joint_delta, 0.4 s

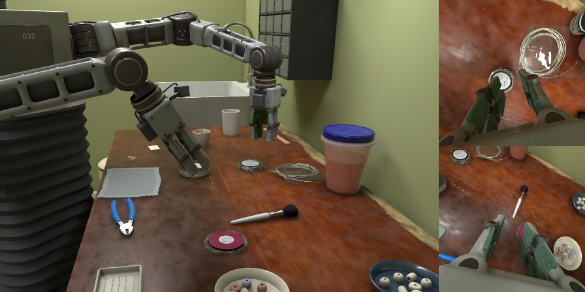R joints 73 25 -69 85 -105 68 -4, 679 41 168, 28 47 -83, 86 -51 0, 39. L joints 109 63 -121 83 100 -77 107, 614 473 116, 2 0 -100, 100 0 2, 38. Torso joints 268. Camera 1177 -565 438, -55 78 -29, 82 58 0

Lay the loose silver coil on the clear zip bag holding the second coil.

R500499500499500500500500 L512522503540491486520500
